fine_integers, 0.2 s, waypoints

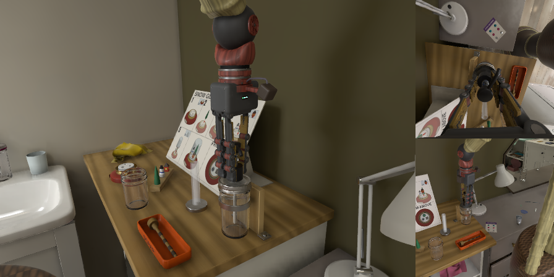R 495 233 161, 0 1 -100, -96 -27 0, 33. Camera 213 -225 382, 42 87 -28, 90 -44 -3
49461,23310,16133,-24981,18934,130,3325

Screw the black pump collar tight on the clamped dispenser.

49485,23211,16062,-19192,24930,98,10
